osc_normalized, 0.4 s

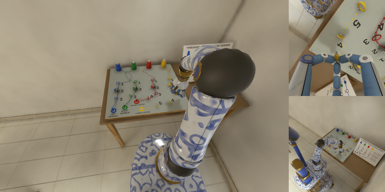R 447 -135 878, 7 -7 -100, 97 23 5, 9, tips 0 -13 132, 11 6 132, -9 6 131. Base. Head -6 51. Camera 15 142 1426, 62 -7 -78, -11 -99 0

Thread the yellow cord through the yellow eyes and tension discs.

[-0.109, -0.045, 0.118, 0.060, 0.078, 0.405, 0.91, 0.000, 0.000, 0.000, 0.000, 0.000, 0.000, 0.000, 0.000, 0.000, 0.000, 0.000, 0.000, 0.000, 0.000]
